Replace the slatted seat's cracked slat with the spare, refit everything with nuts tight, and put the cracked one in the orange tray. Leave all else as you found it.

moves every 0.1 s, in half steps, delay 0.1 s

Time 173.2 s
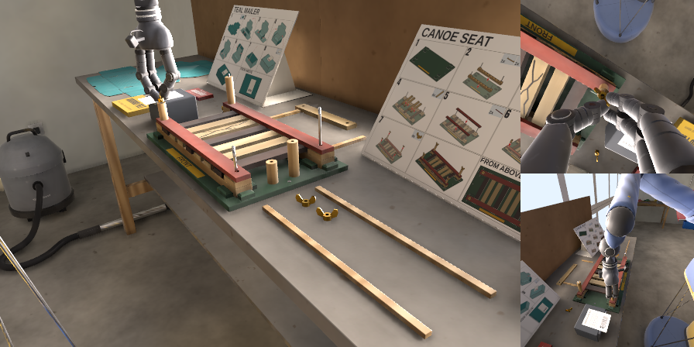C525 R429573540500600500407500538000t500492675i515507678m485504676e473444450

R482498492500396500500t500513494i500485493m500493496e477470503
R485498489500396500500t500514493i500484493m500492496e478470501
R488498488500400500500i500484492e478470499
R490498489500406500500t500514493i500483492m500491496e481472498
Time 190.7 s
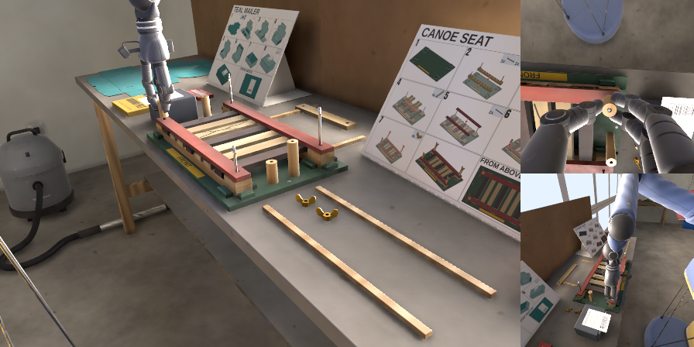C525 R430576535500600500450500587008t500484676i515515678m485514677e479450446

R499434502t500507497e488462482
R506440507e487464484
R517450516
R536468533
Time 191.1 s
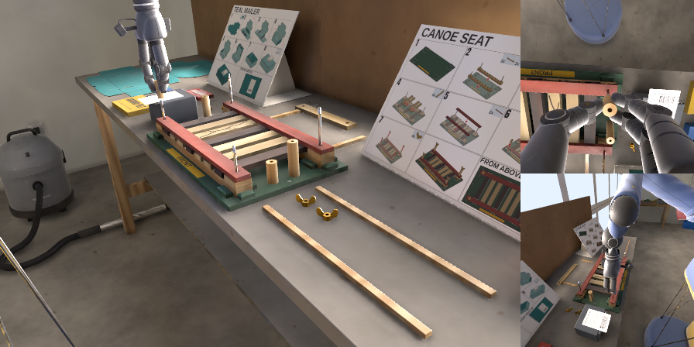C525 R432564536500600500450500587008t500484676i515515678m485514677e476443443

R554486547
R557504549e496510520
R548514540
R528524525t500508497i500492497m500494498
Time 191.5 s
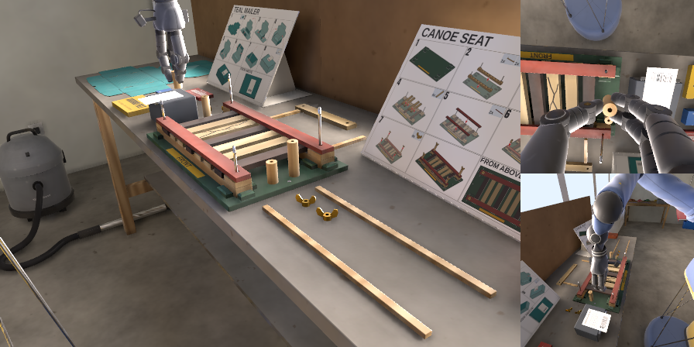C525 R443564545499600499450500587008t500484676i515515678m485514677e475444446

R510534511t500509497i500491497
R501538503t500508497i500492497
R497536501t500507498i500493498m500495499
R497536501
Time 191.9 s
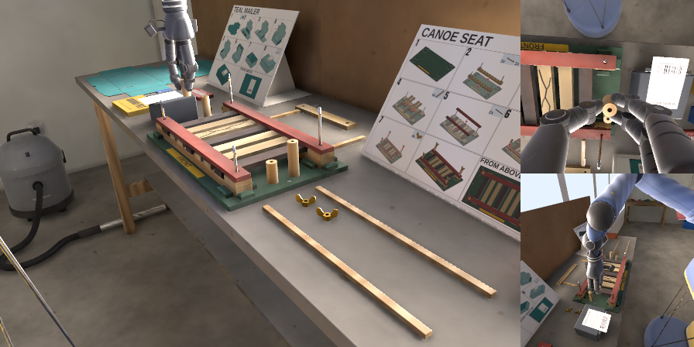C525 R445570546500600500450500587008t500483676i515515678m485513677e476448448

R496536500t500507497e507522509
R496536500e505520509
R497534501
R497534501
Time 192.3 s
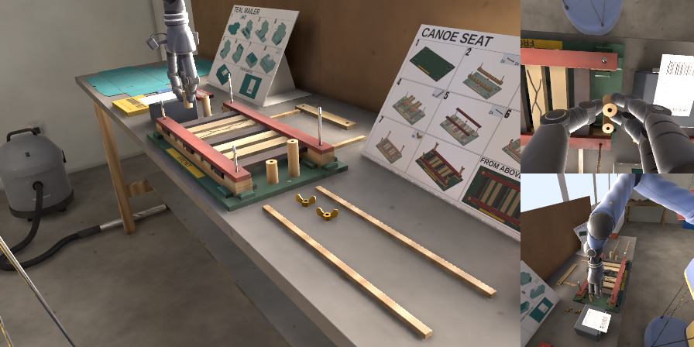C525 R445579547500600500450500587008t500483676i515515678m485513678e478453451

R496534498
R496536498
R497536501
R497536501
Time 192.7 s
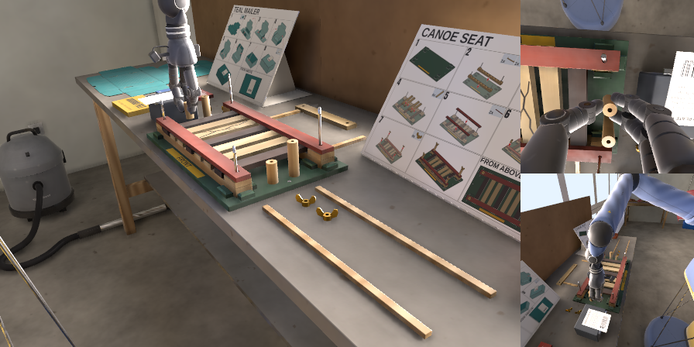C525 R445586546500600500450500587008t500483676i515515678m485513678e479457452

R497532501
R497518501
Re501504503
hold
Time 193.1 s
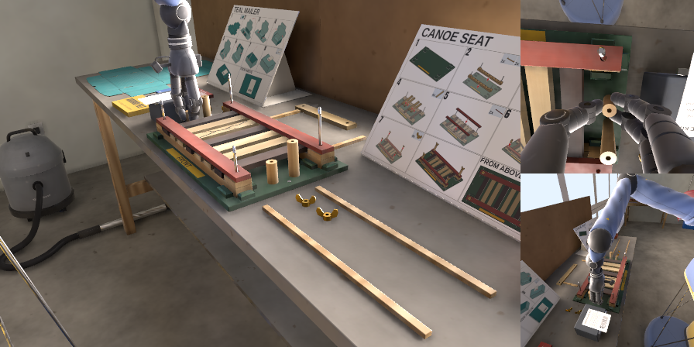C525 R445591547500600500450500587008t500483676i515515678m485513678e480462453

Rt500508497i500492496m500495497
Rt500505498i500495497m500497498
Rt500502500i500498500m500499500
Rt500499500i500501501m500501501
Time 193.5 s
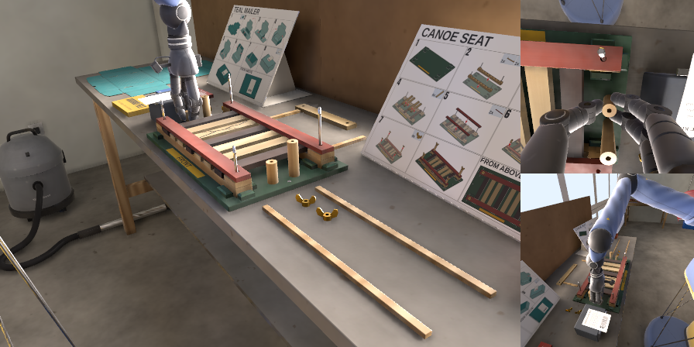C525 R445592547500600500450500587009t500483676i515515678m485514677e480461453

Rt500498500i500502501m500502501
Rt500497500i500503500m500503500
Rt500496500i500504500m500504500
Rt500488500i500512500m500514500
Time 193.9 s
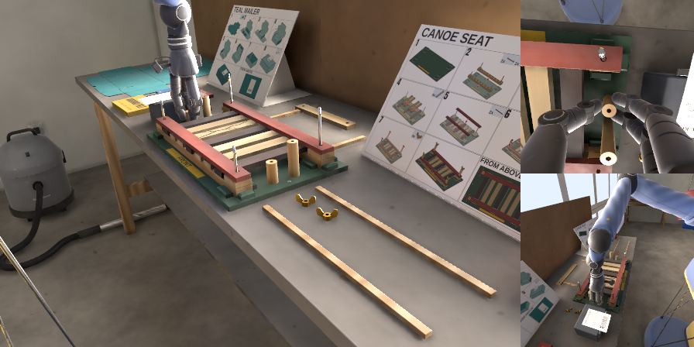C525 R445592546500600500450500587014t500480677i515518678m485516678e480461453

Rt500487500i500514500m500515500
R496494500
R498474499t500494500
R498450499t500494501
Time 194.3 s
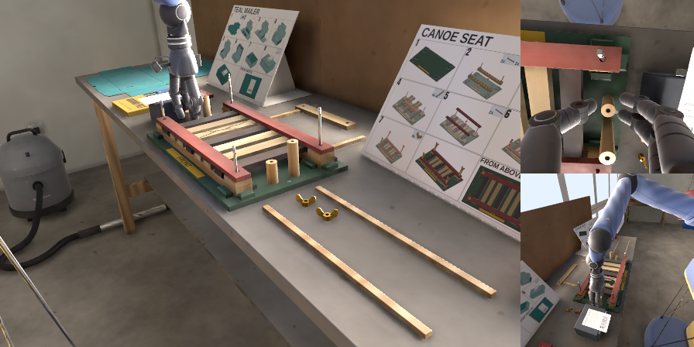C525 R445590547500600500450500587040t500469676i515531678m485531678e479460453

R498432499e491462485
R500430500t500499500e489458484
R506438496500506500500e495468481
R517450490500516500500e504480476
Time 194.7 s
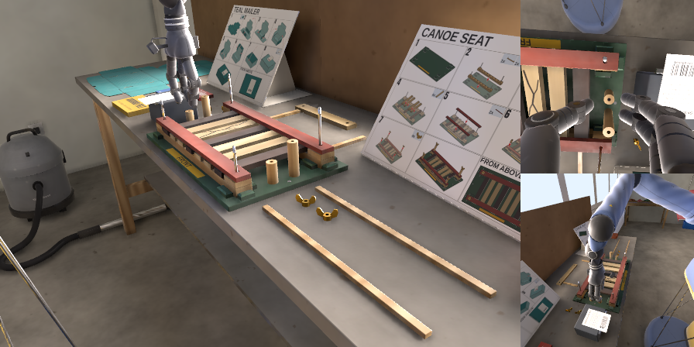C525 R445577546500600500451500587043t500466677i515532678m485532678e478452449

R536470476500530500500e518496464
R556488465500546500500e531512454
R575498452498562499500e541522439
R591500441498574499500e546526428
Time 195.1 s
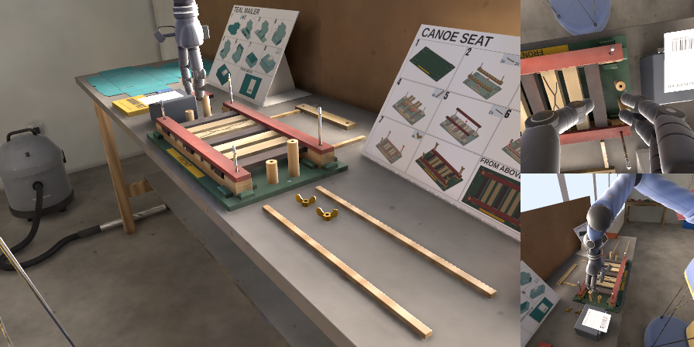C525 R454573541500600501474499597043t500466677i515532678m485532678e481452442

R598500435498580499500e547526420
R601500432500582500500e539518419
R600498434498584499500e524496425
R599498436498582499500e519496430
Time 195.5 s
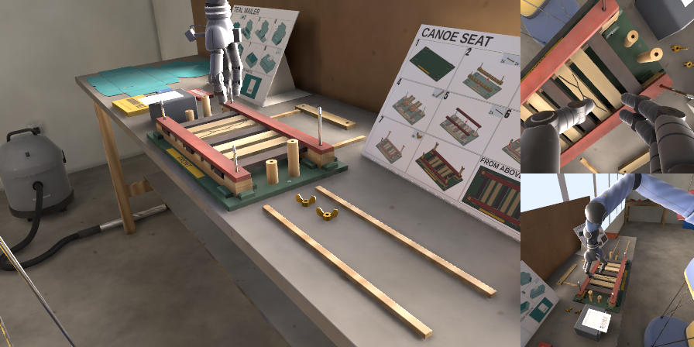C525 R478573525499600500539500592043t500466677i515532678m485532678e491455422

R594496438499578497500e523512432
R588500442499572497500e526524435
R571504452498558499500e521526452
R552510466498544499500e516522468
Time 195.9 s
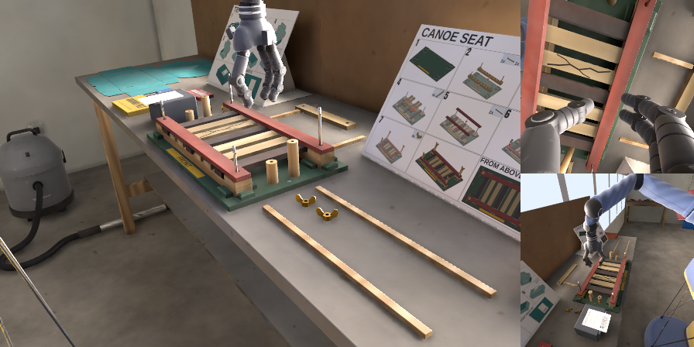C525 R497574513499600500579500561043t500466677i515532678m485532678e496458408

R530522480499528497500
R514530493501514498500
R503524499
R498508499
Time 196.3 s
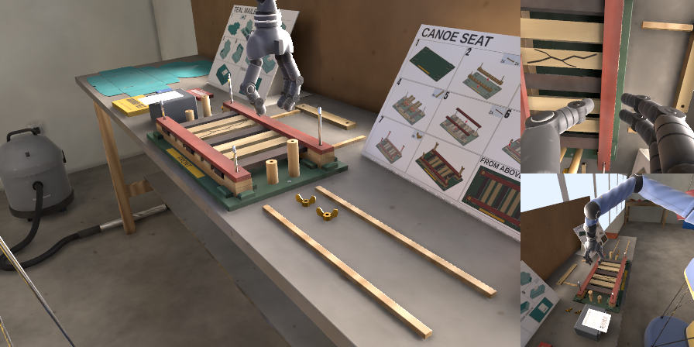C525 R501579510499600500587500550043t500466677i515532678m485532678e498462406

hold
hold
hold
hold
hold
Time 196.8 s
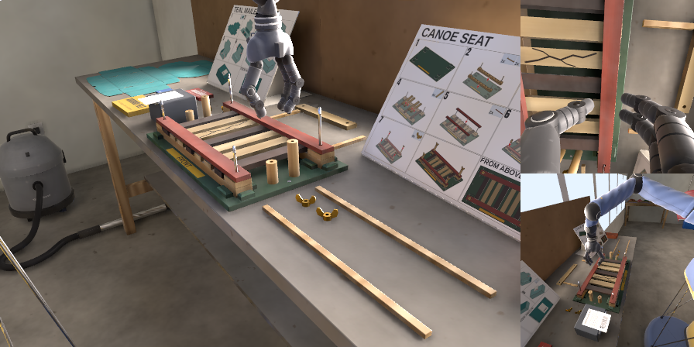C525 R501579510500600500587500550043t500466677i515532678m485532678e498462406

R500512500t500505500i500494500m500495500
R501526498
R503534499498498499500t500505500i500494500m500495500
R501530498t500505500i500494500m500495500
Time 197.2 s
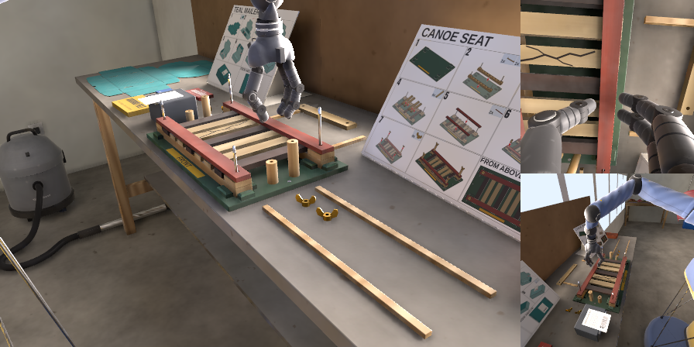C525 R502584510500600500586500550034t500471677i515527678m485527678e499465406

R498528499t500505500i500494500m500495500e504516506
R498522499t500505500i500494500m500495500
R497512501t500501500i500498500m500499500
Rt500509497i500492497m500493497
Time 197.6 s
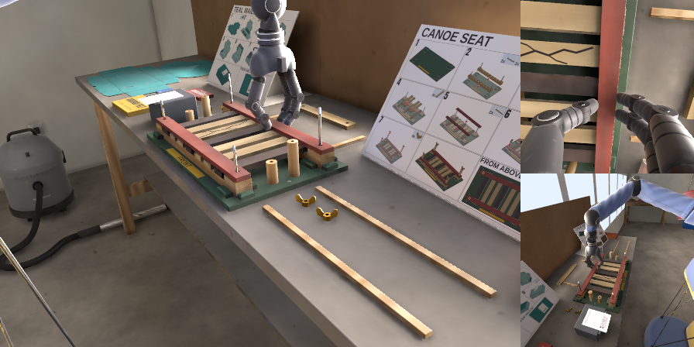C525 R502587510500600499586500551028t500474677i515524679m485524679e499467407

Rt500517494i500485494m500487495
Rt500523491i500480492m500482493
Ri500481493m500483494
hold
hold
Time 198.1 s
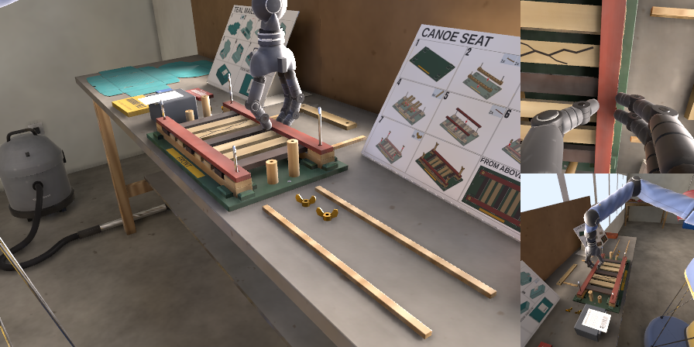C525 R502588509499600499586501551025t500475676i515523678m485523677e499467408

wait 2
R497506501
R497494501
R499480502
R497462501
R496452500
R494440499t500517493i500485495m500487496e491468492
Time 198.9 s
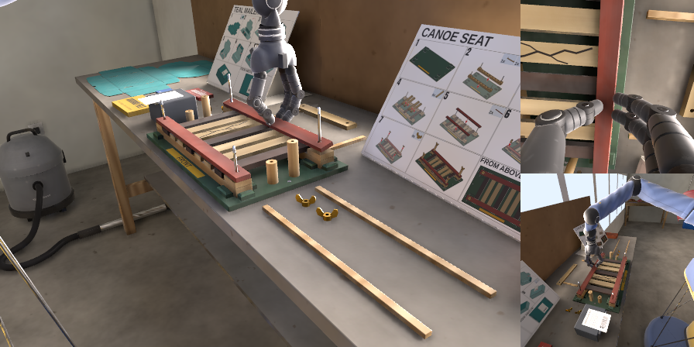C525 R503583510500600500586500551014t500481674i515518677m485518676e499464406

R496434500e488464493
R497430501e488466493
R497432501t500519492m500487496e490470493
R499430502e484458497
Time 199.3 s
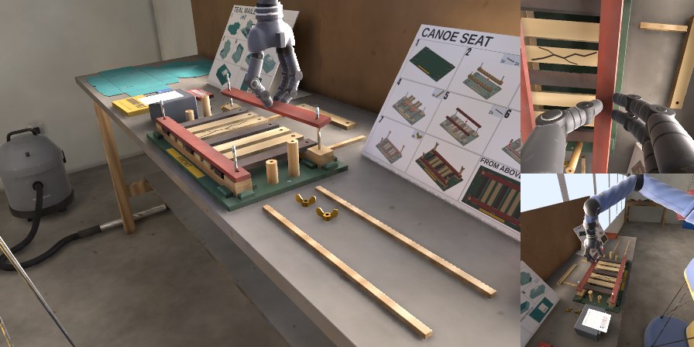C525 R502572510500600500586500551014t500481675i515517677m485517676e496458405

R498436504t500521491i500486495e472442503
R508446512t500520492i500486495m500485495e472450514
R518458523e481472529
R530476546e488496549
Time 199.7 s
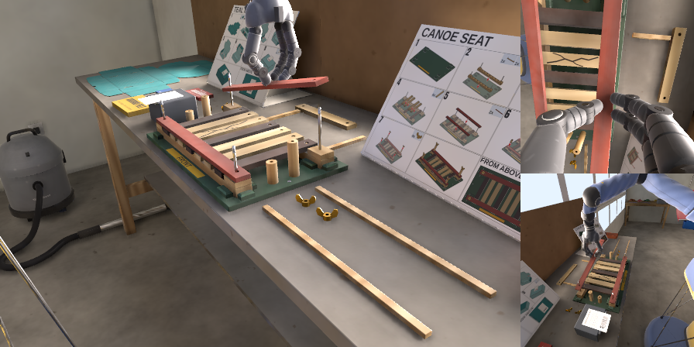C525 R503559512500600500586500551012t500481676i515513676m485517677e491446407

R539492565500502500500t500517493i500489496m500486495e490510570
R542512575t500509497i500492498m500492498e491524581
R541516572t500491506i500506504m500506504e490526579
R523514543t500494506i500503504m500504504e495520548
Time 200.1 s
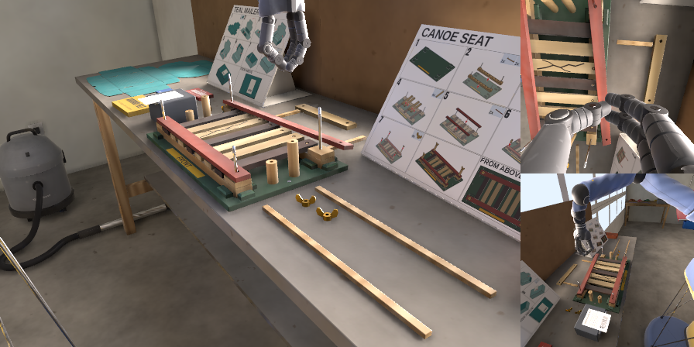C525 R512558524499600499586501550000t500495671i515506674m485506674e488449422

R505504513t500496504i500501503m500501503
Rt500502501
R496496498500500500500t500501500i500500499m500500499
R493508501498498504500t500496500i500505500m500505500
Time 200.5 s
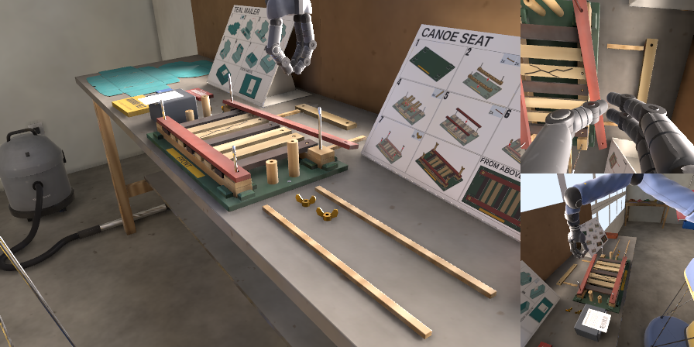C525 R514559528500600500586500550000t500491676i515508678m485508678e488449424

R488522503497494507500t500485501i500515501m500515501
R484530502496492509500t500477501i500522501m500522501
R482530501496492509500t500479500i500521500m500521500
R478530499495492511500
